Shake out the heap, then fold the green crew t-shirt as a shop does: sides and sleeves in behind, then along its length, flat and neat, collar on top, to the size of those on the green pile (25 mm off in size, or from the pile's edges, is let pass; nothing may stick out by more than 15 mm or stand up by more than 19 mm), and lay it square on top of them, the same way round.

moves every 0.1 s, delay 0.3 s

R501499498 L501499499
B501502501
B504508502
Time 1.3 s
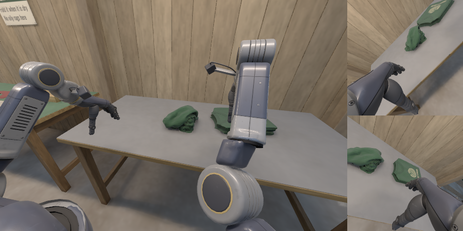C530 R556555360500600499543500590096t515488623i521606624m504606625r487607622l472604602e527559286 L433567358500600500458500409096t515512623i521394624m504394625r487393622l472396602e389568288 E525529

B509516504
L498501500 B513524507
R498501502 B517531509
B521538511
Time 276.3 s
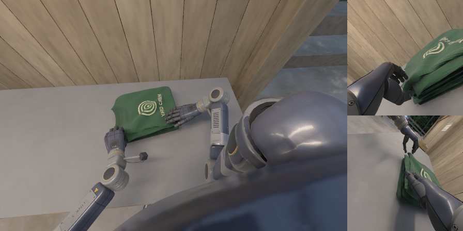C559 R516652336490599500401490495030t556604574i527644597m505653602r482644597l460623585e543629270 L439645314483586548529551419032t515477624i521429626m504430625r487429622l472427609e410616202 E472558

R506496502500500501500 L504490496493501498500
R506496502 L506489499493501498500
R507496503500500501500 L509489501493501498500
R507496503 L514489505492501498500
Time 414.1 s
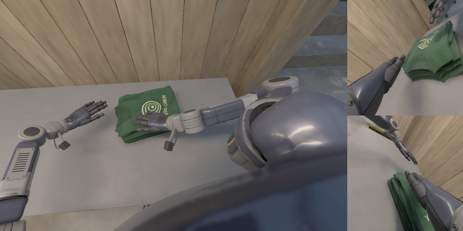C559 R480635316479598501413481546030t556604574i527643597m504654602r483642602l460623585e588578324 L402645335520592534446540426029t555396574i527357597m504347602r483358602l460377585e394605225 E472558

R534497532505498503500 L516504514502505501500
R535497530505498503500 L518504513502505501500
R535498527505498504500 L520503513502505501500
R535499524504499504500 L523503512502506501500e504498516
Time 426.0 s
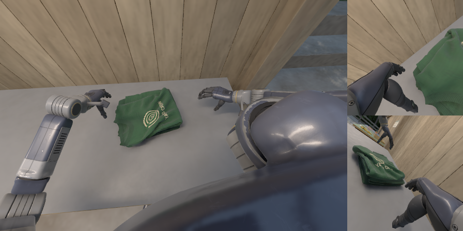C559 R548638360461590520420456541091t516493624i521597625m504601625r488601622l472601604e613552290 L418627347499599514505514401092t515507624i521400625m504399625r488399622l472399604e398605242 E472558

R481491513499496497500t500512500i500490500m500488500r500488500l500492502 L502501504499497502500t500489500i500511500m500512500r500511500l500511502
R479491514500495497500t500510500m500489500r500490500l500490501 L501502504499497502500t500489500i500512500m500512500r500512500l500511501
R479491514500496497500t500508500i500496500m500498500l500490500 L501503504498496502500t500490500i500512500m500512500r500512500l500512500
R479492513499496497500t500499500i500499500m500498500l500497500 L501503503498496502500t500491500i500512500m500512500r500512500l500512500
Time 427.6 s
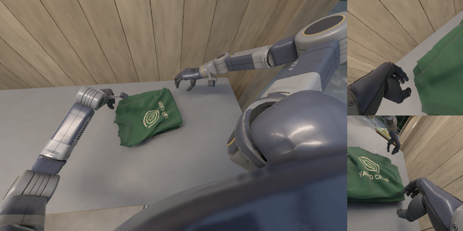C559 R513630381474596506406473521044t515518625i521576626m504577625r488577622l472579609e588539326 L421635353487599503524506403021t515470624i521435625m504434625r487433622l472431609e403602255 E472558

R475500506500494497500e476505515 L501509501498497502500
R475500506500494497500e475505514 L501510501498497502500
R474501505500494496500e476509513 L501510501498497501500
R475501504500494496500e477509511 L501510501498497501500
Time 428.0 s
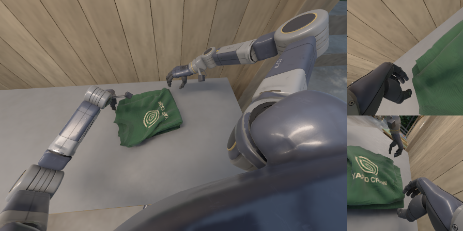C559 R502630384479598503403479512044t515517625i521576626m504577625r488577622l472579609e579541333 L421638355484599499528504404024t515473624i521433626m504434625r487433622l472431609e405602258 E472558

R478501504500495497500e478507509 L500509500498497502500
R482501502500496498500e481508508 L501507500
R487501501500497499500e488509505 L501506500499498501500
R492500500e493507503
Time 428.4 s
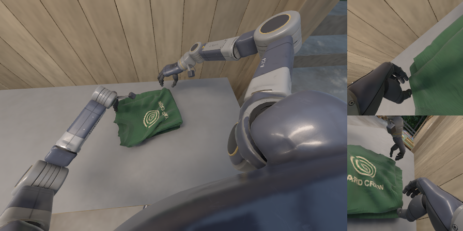C559 R492631387484599501401484503044t515517625i521576626m504577625r488577622l472579609e569543338 L422643355482598495532501405024t515473624i521434626m504434625r487433622l472431609e407601260 E472558

Re496504502
L500500498
hold
hold
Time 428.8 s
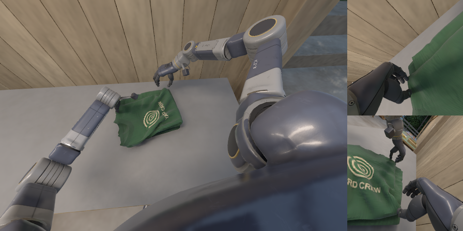C559 R487632388486599500401486500044t515517625i521576626m504577625r488577622l472579609e563546341 L422645356480598493534500406024t515473624i521434626m504434625r487433622l472431609e409601262 E472558

hold
R500502498 L500500499
R500506498500499499500 L500501499501501500500
R500510498 L500503498502501500500
R499512498 L499504498
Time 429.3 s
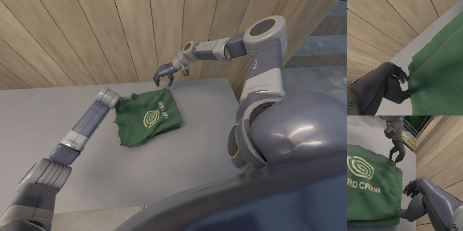C559 R487632388485599500401485500044t515517625i521576626m504577625r488577622l472579609e563546341 L422646356480598493534500406024t515473624i521434626m504434625r487433622l472431609e409601262 E472558

R499513497 L499505498502500501500
R500514497 L499505498503501501500
R500513497501500500500 L500505498
R500513497 L499505498502501501500
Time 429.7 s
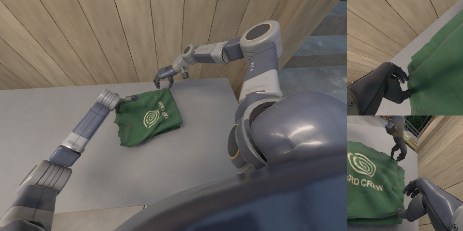C559 R487637388486599500401486499044t515517625i521576626m504577625r488577622l472579609e562549341 L422647356480598495534502406024t515473624i521434626m504434625r487433622l472431609e409602261 E472558

R500510498 L499504499
R499507498 L500502498501500500500
R499503498 L500501498
hold
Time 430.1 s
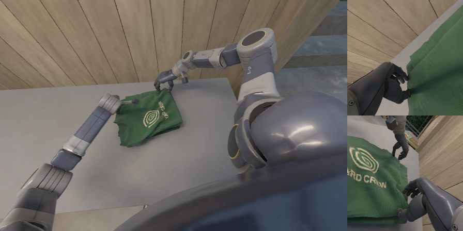C559 R487643387486599500401486499044t515517625i521576626m504577625r488577622l472579609e562554342 L422650355478598499532506405024t515473624i521434626m504434625r487433622l472431609e409604259 E472558

L500500499
hold
hold
hold
L500500499
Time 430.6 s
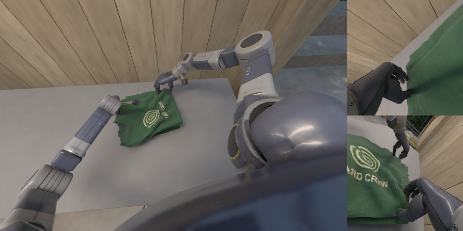C559 R487645387486599500401486499044t515517625i521576626m504577625r488577622l472579609e562555342 L422650355479598499532506406024t515473624i521434626m504434625r487433622l472431609e409605258 E472558

L500501499i501501499
hold
L500502498
R500499499
Li500499500
L499502499t501501500
L499503499i499499501
hold
Lt502501501
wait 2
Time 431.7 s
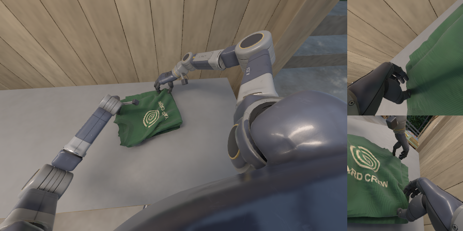C559 R487645387486599500401486499044t515517625i521576626m504577625r488577622l472579609e561555342 L422651356479598499532506405024t514473624i521434625m504434625r487433622l472431609e409605258 E472558

hold
hold
Lt503501500
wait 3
Lt502498501i500504500m500503500r500504500l500504500
L501503498t501496500i500506500m500505500r500506500l500505500
L501503499t501495500i500506500m500505500l500505500
L501504499t501494500i500506500m500505500r500506500l500505500
Li500507500m500505500r500506500l500505500
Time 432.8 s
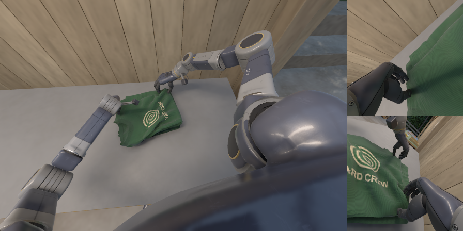C559 R487645387486599500401486499044t515517625i521576626m504577625r488577622l472579609e561555342 L422651356479598499532506405022t514472625i521435626m504436625r487435622l472433609e409605258 E472558

Lt501493500i500508499m500505500r500506500l501505500
L500503498500500500500t501493500i500504499m500505500r501506500l501506500
Lt501493500m500505500r501506500l500505500
L500504497t501492499m500505500r500506500l500505500
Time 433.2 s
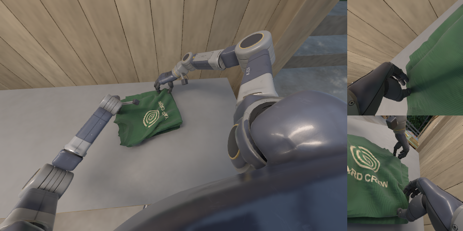C559 R487644387486599500401486499044t515517625i521576626m504577625r488577622l472579609e561555342 L422651356478598500532507406012t514468625i520439627m504442625r487443622l472440609e409605259 E472558

Lt501491499m500505500r500506499l500505500
Lt501491499m500505500l500505500
L500503498m500505499
Lt501495499i501503499m500501499
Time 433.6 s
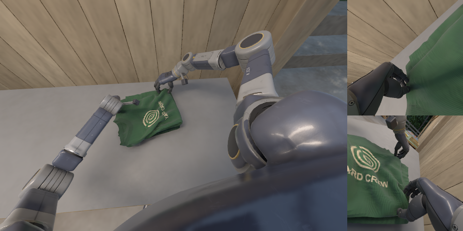C559 R487645387486599500401486499044t515517625i521576626m504577625r488577622l472579609e561555342 L422651356478598500532507406002t514462625i520441626m504448626r487450622l472446609e409605258 E472558

Lt502485494i500510497m500504497
Lt504472486i499517493m501508495
Lt505463478i499523490m501512494
Li499523490m501511494
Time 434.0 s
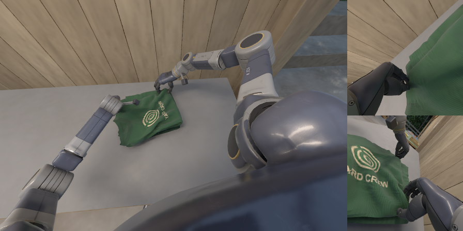C559 R487645387486599500401486499044t515517625i521576626m504577625r488577622l472579609e561555342 L422651356478598500532507406000t514458625i521442626m504451626r488453621l472451609e409605258 E472558

hold
Lt507465480
hold
hold
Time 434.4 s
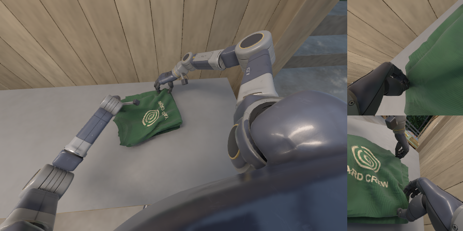C559 R487645387486599500401486499044t515517625i521576626m504577625r488577622l472579609e561555342 L422651356478598500532507406000t513455624i519442626m505451625r488453621l472451609e409605258 E472558

Rt500506500i500494500m500495500r500495500l500494500
hold
Ri500494500m500495500r500495500l500494500
Rt500505500i500494500m500495500r500495500l500494500
Rt500505500i500494500m500495500r500495500l500495500
Rt500505500i500494500m500495500r500495500l500495500
